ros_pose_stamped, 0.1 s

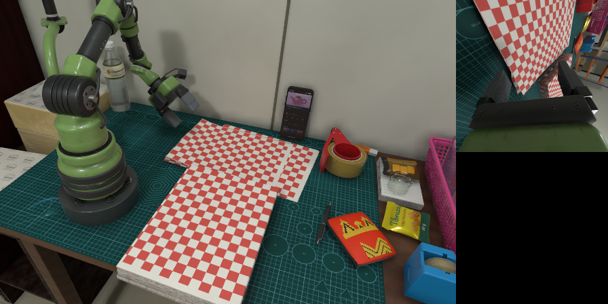R 273 151 91, 48 -57 -67, 43 -51 74, 86. Camera 17 -618 564, 37 70 -61, 89 -45 3
pose: {position: {x: 0.2731, y: 0.1513, z: 0.0912}, orientation: {x: 0.858, y: 0.312, z: 0.140, w: 0.383}}
gripper: {position: 0.0860}

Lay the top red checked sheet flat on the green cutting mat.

pose: {position: {x: 0.2832, y: 0.1382, z: 0.1504}, orientation: {x: 0.883, y: 0.322, z: 0.117, w: 0.320}}
gripper: {position: 0.0900}
